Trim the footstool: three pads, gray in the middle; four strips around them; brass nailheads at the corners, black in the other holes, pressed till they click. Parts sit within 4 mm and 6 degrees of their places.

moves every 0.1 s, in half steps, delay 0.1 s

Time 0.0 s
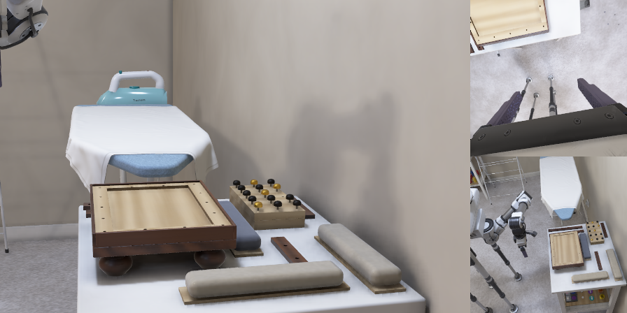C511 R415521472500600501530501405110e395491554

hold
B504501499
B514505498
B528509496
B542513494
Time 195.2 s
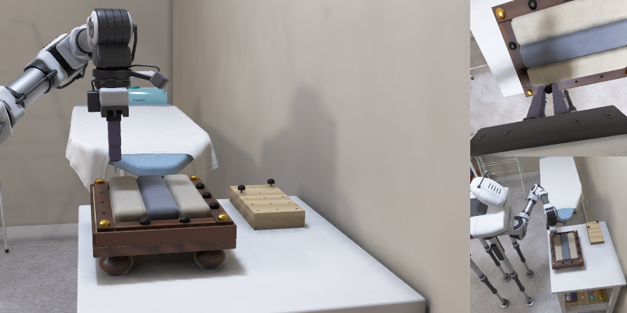C511 R442558528501600501525501403015e401515606

R479524490
hold
hold
hold
hold
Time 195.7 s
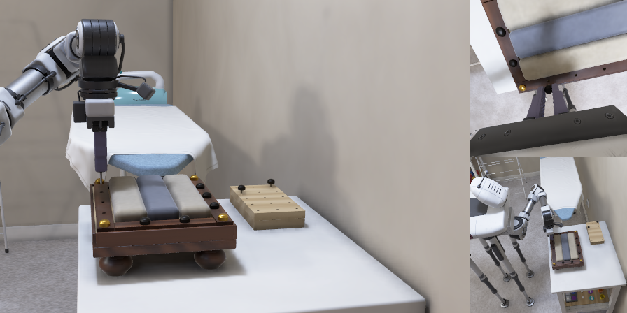C511 R440561527500600500525500403015e401517607

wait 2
R500506502
R500512502
R500522500
R498528498
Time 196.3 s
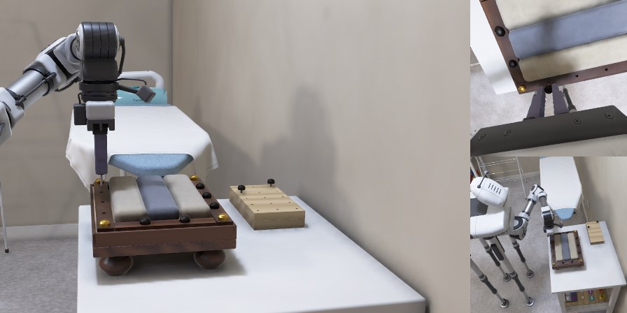C511 R440564527500600500525500403015e401518607

R498528498
R498524498
R500522500
R500520500
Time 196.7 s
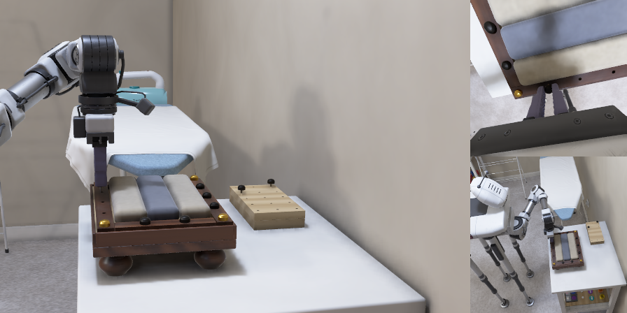C511 R439569527500600500525500403015e402520608

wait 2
R500500500
hold
R500502500
R500512500
R500522500
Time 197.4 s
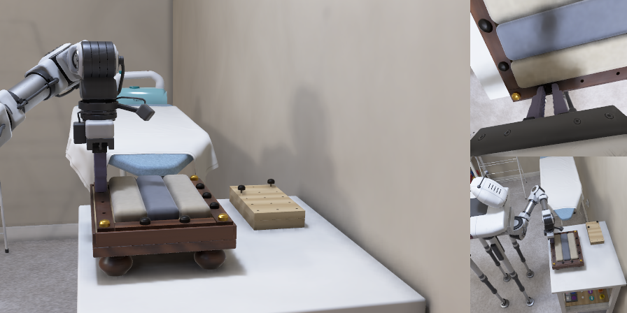C511 R439571527500600500525500403015e402521608

R500524500
R500518500
R500504500
R500494500500500500510
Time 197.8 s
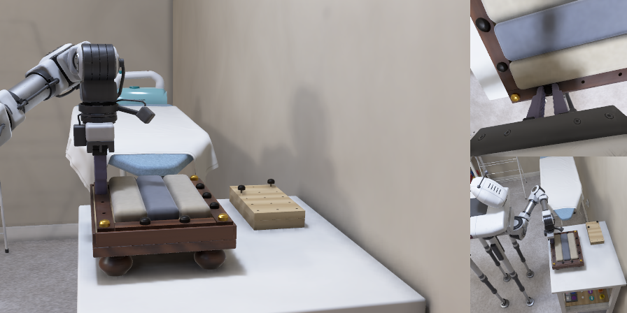C511 R439572527500600501525501403016e402521608

R500492500e496492500
Re494492501
hold
R500498500
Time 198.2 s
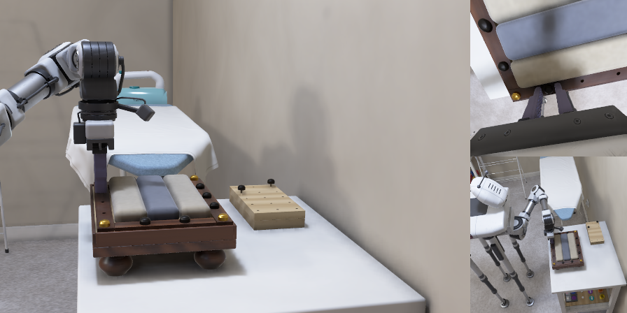C511 R439571527500600501525501403026e402520608

hold
hold
hold
R500482500
R502464502
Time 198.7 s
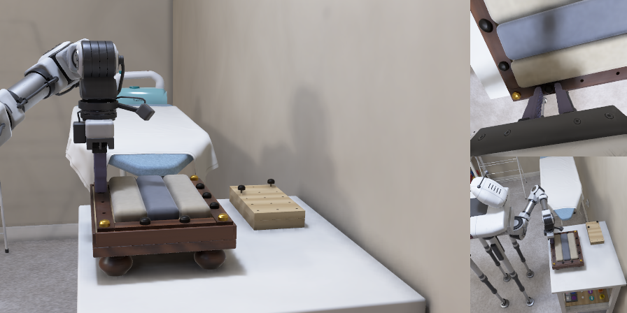C511 R439570527500600501525501403026e401519608

R509460509
R522466518
R543474533
R561482547
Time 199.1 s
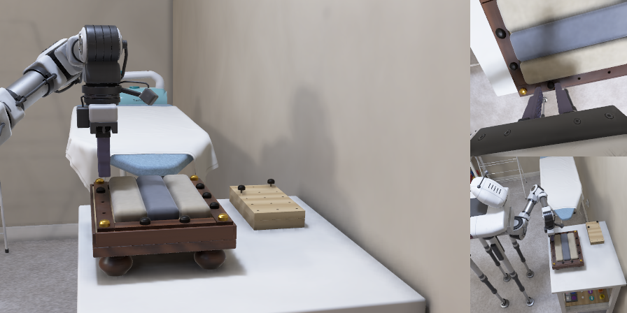C511 R443562530500600501525501403026e401519608

R574490556e501514506
R580496561e506514505
R582502563e510516503
R582508563e516518502
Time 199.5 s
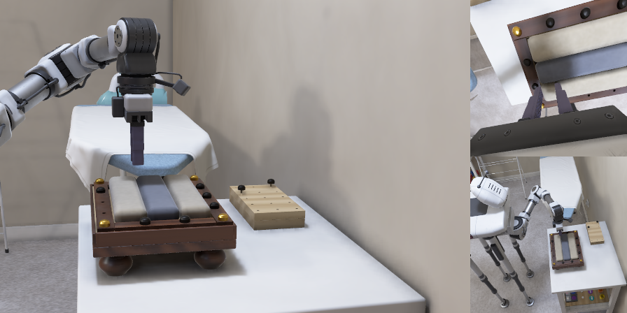C511 R458560542499600500525500403026e402522609

R582514563e520520500
R584518563e522518498
R584524563
R584528563
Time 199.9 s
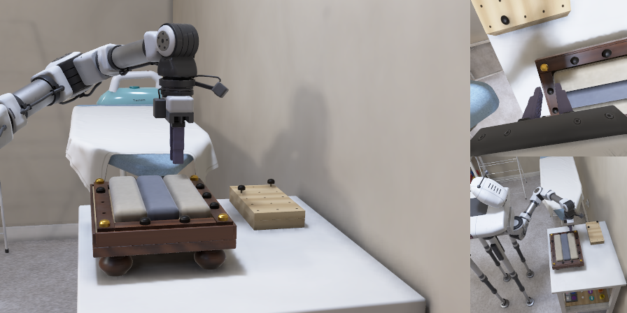C511 R476563556499600500525500403026e407526608

R582534561e523494488
R582538561e526490485
R580538561e534506486
R576540557
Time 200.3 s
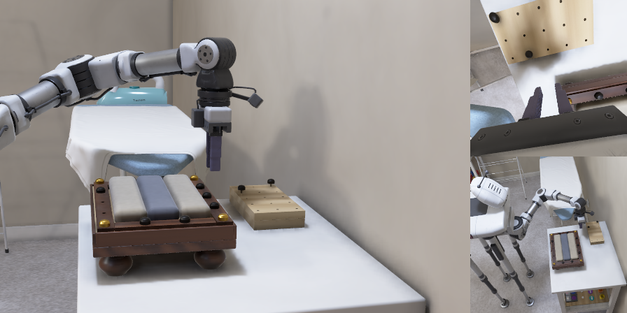C511 R493570569499600500525500403026e414527605

R558538542
R537530526
R519516512
R506506505
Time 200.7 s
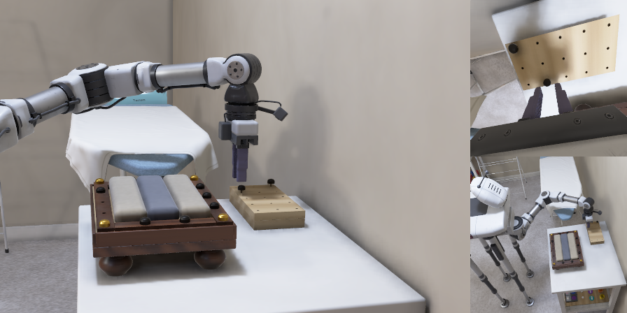C511 R503577577499600500525500403026e419531604

hold
hold
hold
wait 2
R500512498
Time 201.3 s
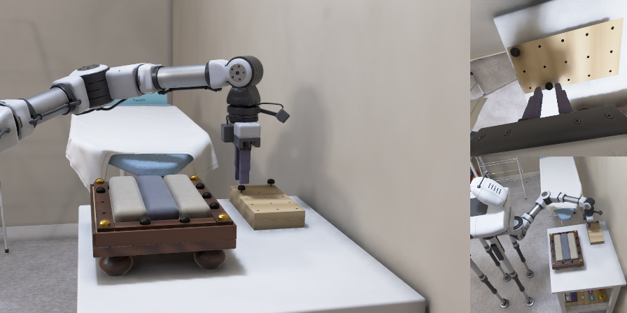C511 R504577578500600500525500403026e419531604

R500522498
R500520498
R500512500
hold
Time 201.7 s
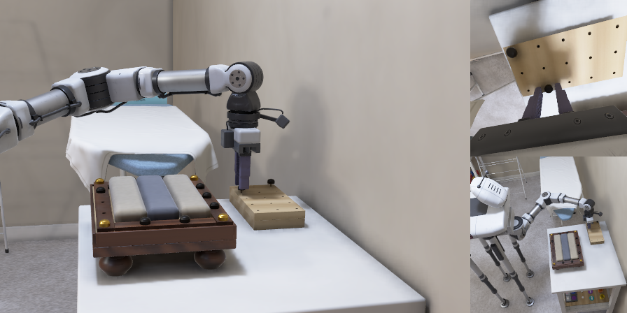C511 R504581577500600500525500403026e419532604

hold
R500500500500500500474
hold
hold
hold
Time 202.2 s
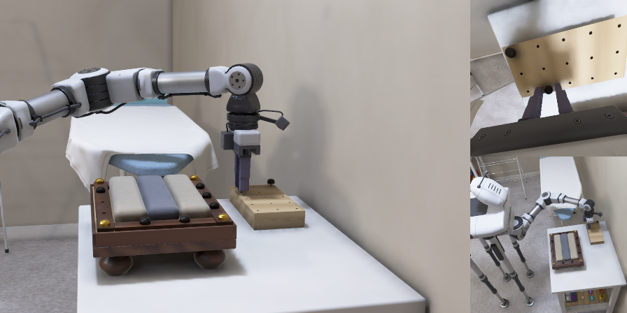C511 R504581577500600500525500403025e419533604

hold
hold
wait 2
R500480500
R500462500
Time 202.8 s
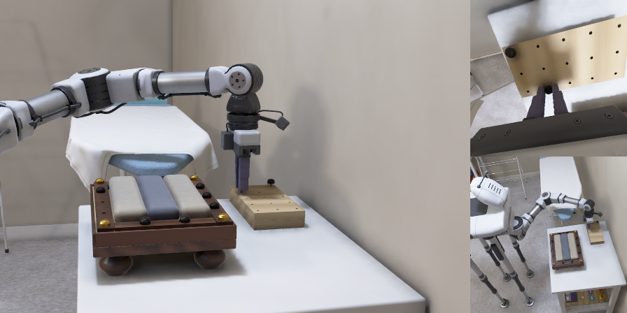C511 R504581577500600500525500403015e419532604

R495452493
R488454485
R475454473
R462456460
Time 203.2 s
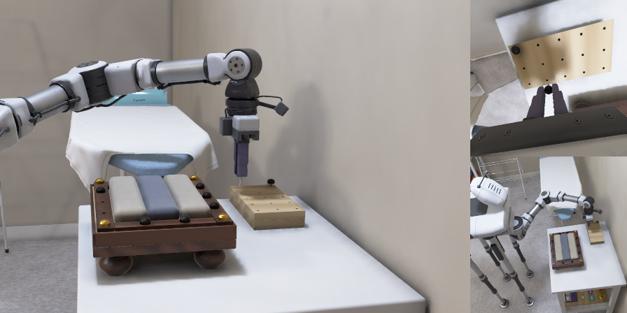C511 R502571575500600501525501403015e418527603

R448460444
R437462431
R432464424
R428468422
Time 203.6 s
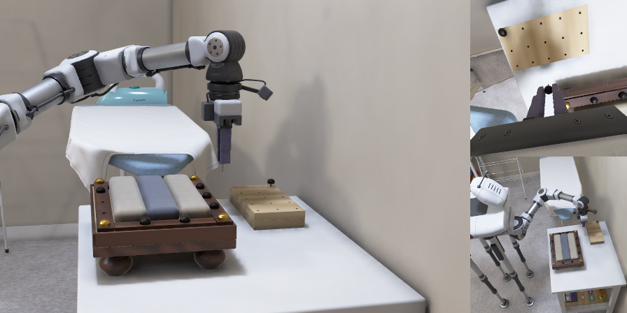C511 R490563562500600501525501403015e412521604

R428472422
R428476422
R428482420
R426486420e491472491
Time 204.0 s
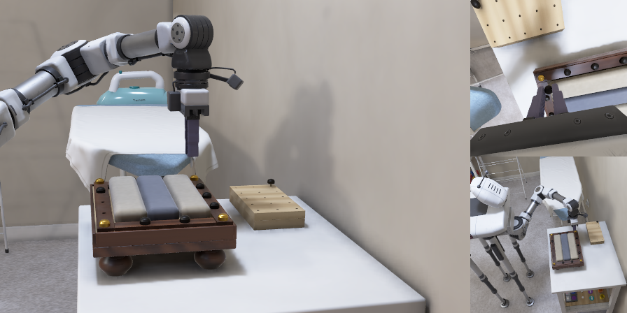C511 R475557546500600501525501403015e409516604

R426490420e493470489
R426494420e503480488
R428502420e527506491
R430508422e533508490
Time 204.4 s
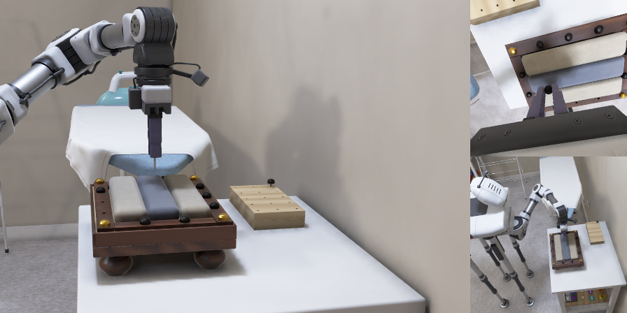C511 R459555529500600501525501403015e411512601

R432514424e534498482
R437518431e544510481
R453522449e542518484
R473526469
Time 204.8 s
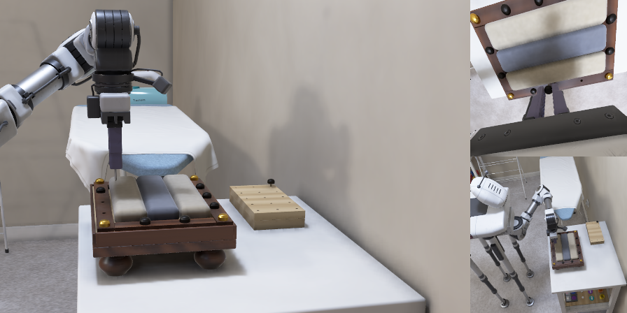C511 R446559514500600501525501403015e419514597

R488518485
hold
hold
hold
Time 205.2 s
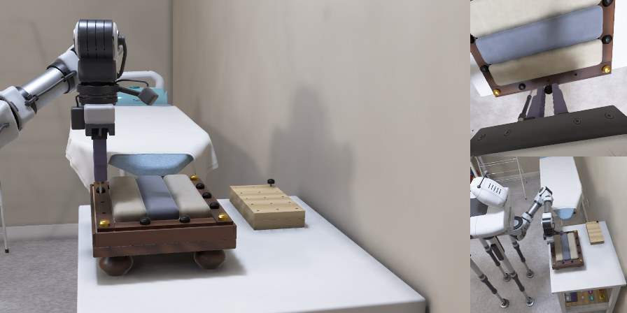C511 R443562511500600501525501403015e420514597

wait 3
R504506500
R506512501
R502520500
R498526500
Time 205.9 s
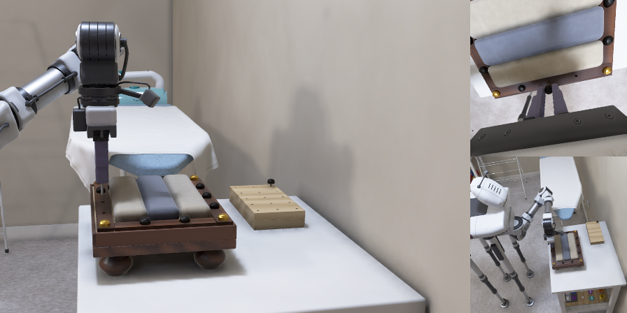C511 R444563511500600501525501403015e421515597

R498528500
R498526500
R500522500
R500518500
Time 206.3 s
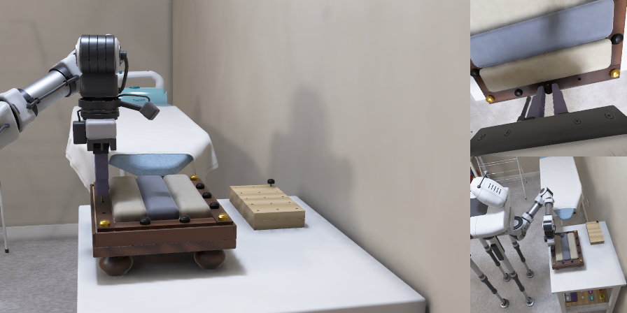C511 R444569511500600501525501403015e421517597

R500510500
R500504500
hold
hold
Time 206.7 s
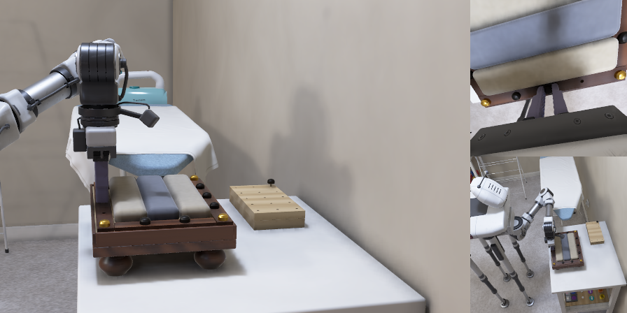C511 R444571511500600501525501403015e422518598

R500512500
R500522500
R500524500
R500518500
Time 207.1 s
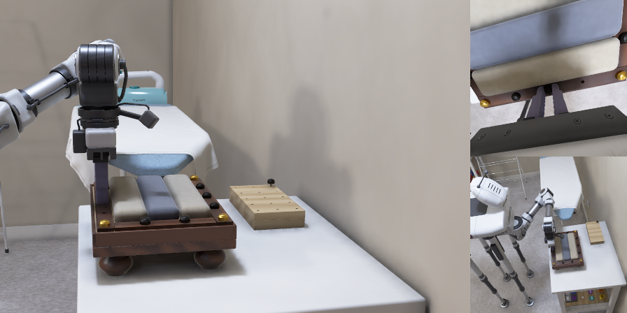C511 R444572511500600501525501403016e422518598

R500506498
R500496498498500500510
R500494498
hold
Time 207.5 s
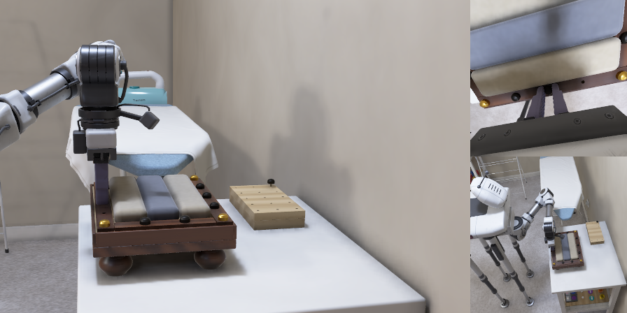C511 R444572511500600500525501403016e421519598

R500492498
R500494500
hold
hold
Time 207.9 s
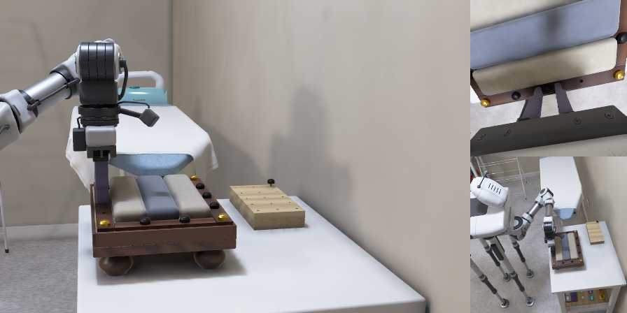C511 R444571511500600500525500403026e421518598

hold
R500484500
R502466502
R509462511
R520468522
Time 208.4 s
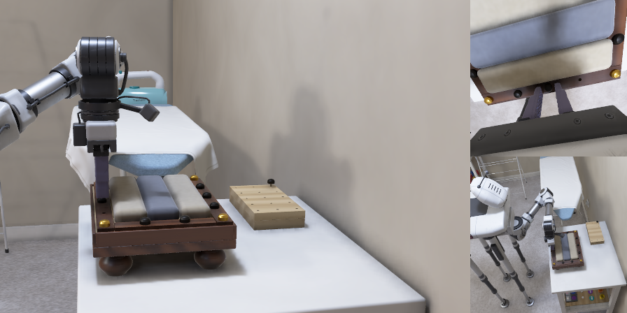C511 R444566511500600500525500403026e420517598

R540474543e480508516
R558482561e476516522
R570492574e478524522
R574498578e482528520
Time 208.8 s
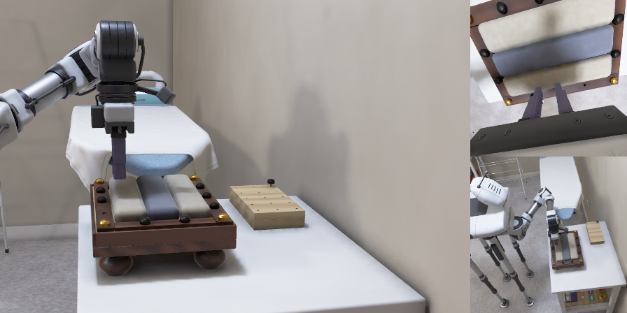C511 R454561522500600500525500403026e416521602

R578502581e486526517
R578506583e489518511
R578510583e481492506
R578514581e488490503
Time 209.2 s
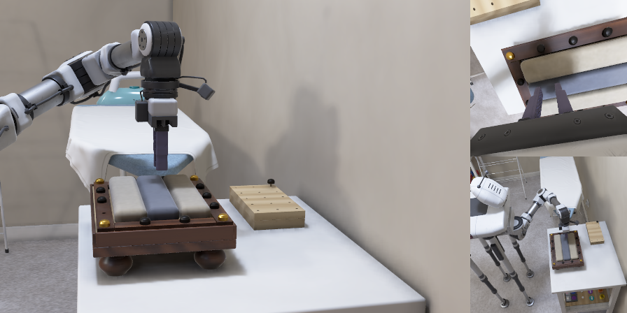C511 R470562539499600499525500403026e412524605

R578516581502500498500e502504500
R578520581
R578524581
R578526581
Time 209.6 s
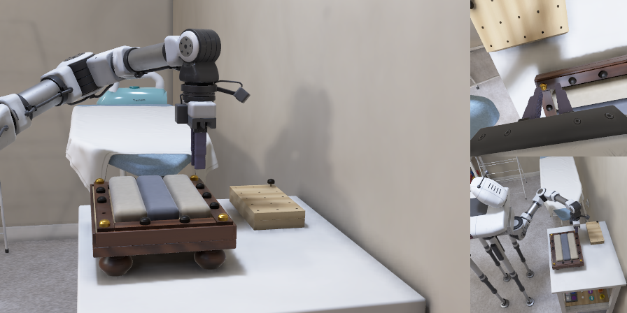C511 R486565556499600500525500403026e414526605

R580528581
R580528581
R578528581
R578528579
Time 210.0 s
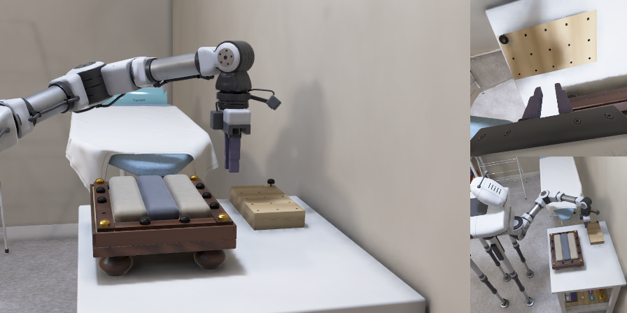C511 R502571574499600499525500403026e421531603

R576528577
R571524570
R555520554
R537516534
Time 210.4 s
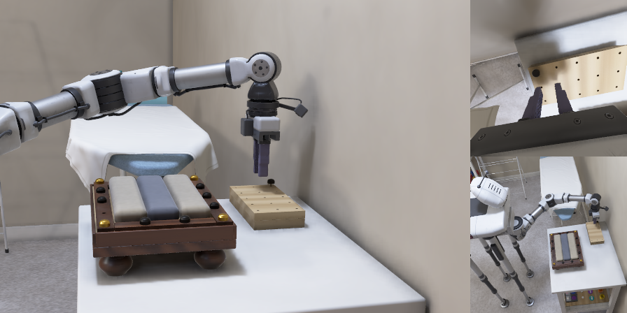C511 R517576590499600499525500403026e430534597

R518510516
hold
hold
hold
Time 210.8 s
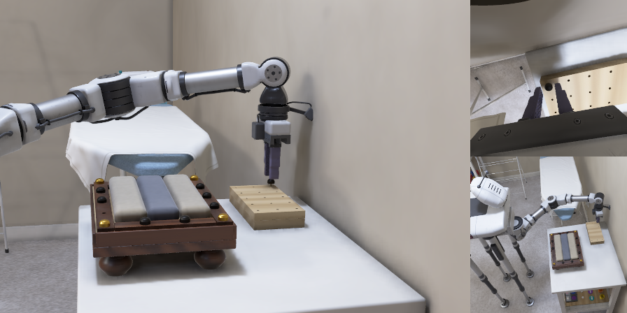C511 R520578593500600500525500403026e432535596

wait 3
R500506500
R500514500
R500516500500500502500
R500512500
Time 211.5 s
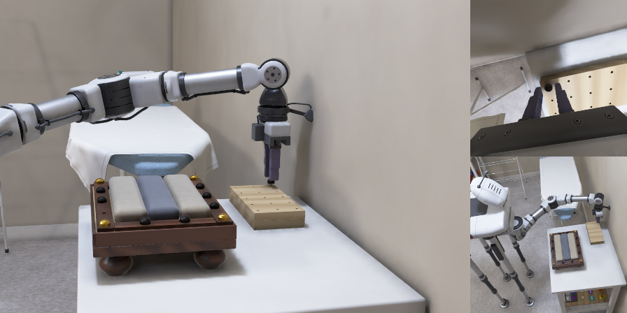C511 R520580593500600500525500403026e432536596

hold
R500502500
R500500500500500500475
hold
hold
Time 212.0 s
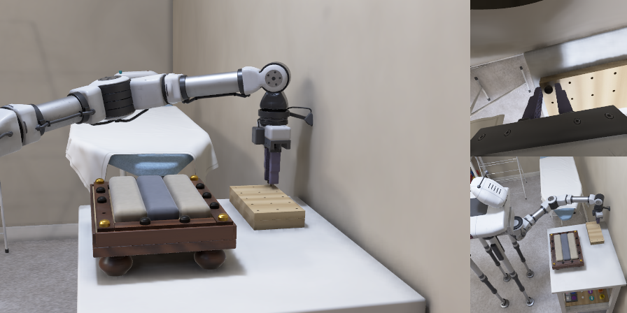C511 R520581593499600500525500403026e432536596

hold
hold
hold
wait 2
R500482500
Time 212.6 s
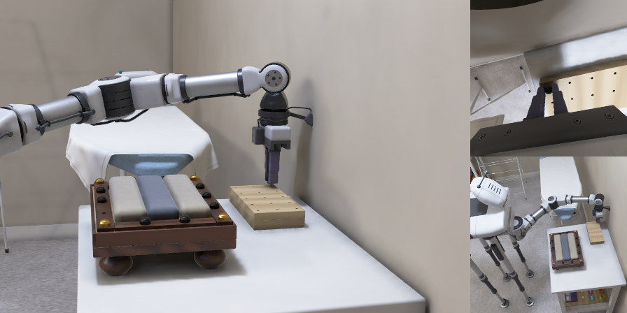C511 R520581593499600500525500403015e432536596

R500464498
R495456491
R488460485
R477464471
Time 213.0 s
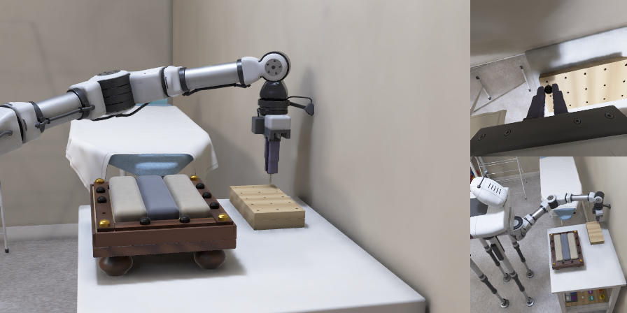C511 R519573591500600500525500403015e431532595

R467466454
R453470437500500500500
R444474426
R437476417
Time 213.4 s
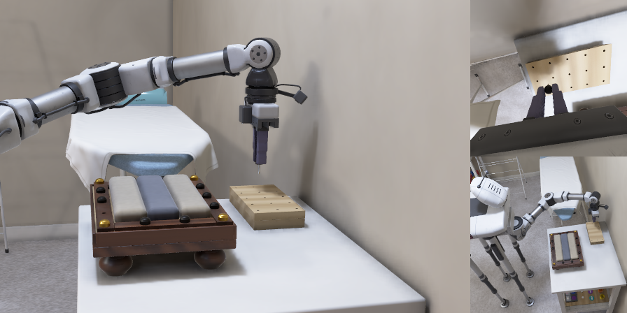C511 R510567579500600501525501403015e425528599

R435476413
R433478412
R433480412
R435482411
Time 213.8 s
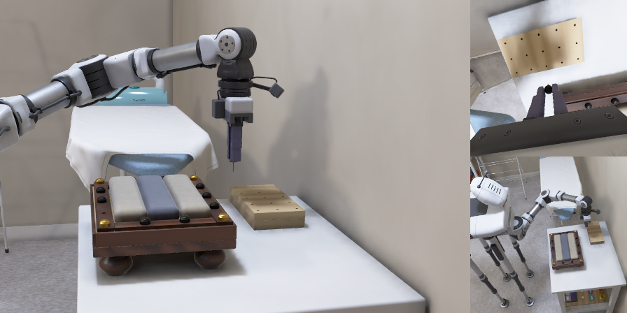C511 R496562560500600501525501403015e419524602

R435484411
R433484410
R433486412
R435488411
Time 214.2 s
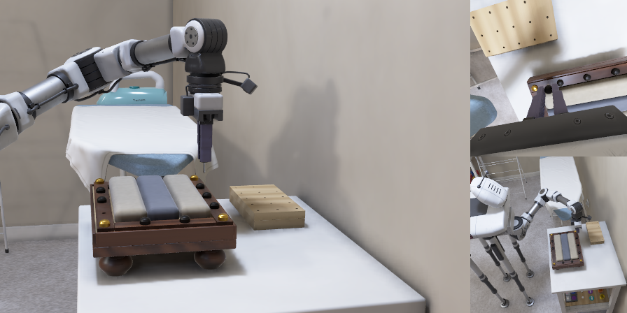C511 R482559541500600501525501403015e418520601

R435488411
R433490410e510470479
R433492410e513468477
R435494411e519470472
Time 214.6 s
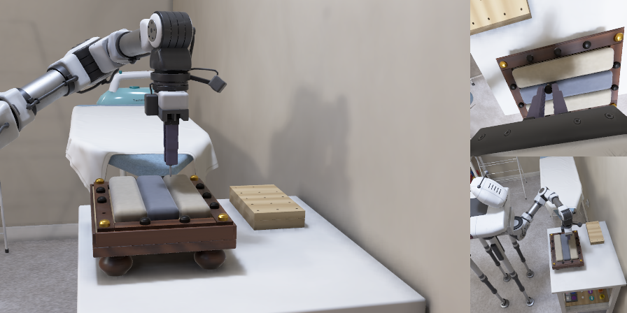C511 R468557523500600501525501403015e420514596

R435496411e538490468
R437502413e550504465
R441506417e548500461
R449510430e550512463
